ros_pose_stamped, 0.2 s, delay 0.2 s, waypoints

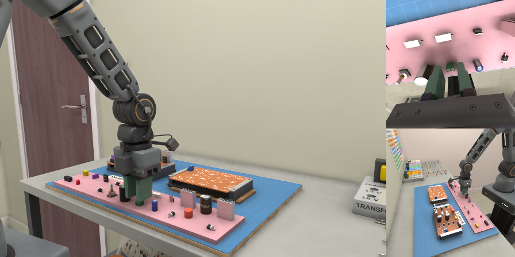R 381 -96 52, 0 0 -100, -18 -98 0, 25. Base. Camera -141 -496 306, 88 44 -17, 44 -90 -1
pose: {position: {x: 0.3815, y: -0.0956, z: 0.0521}, orientation: {x: -0.996, y: 0.092, z: -0.001, w: 0.000}}
gripper: {position: 0.0251}
base: {forward: 0.0000, left: 0.0000, turn_left: 0.000}

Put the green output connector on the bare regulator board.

pose: {position: {x: 0.3815, y: -0.0956, z: 0.0441}, orientation: {x: -0.996, y: 0.085, z: 0.000, w: -0.002}}
gripper: {position: 0.0211}
base: {forward: 0.0007, left: 0.0000, turn_left: -0.001}
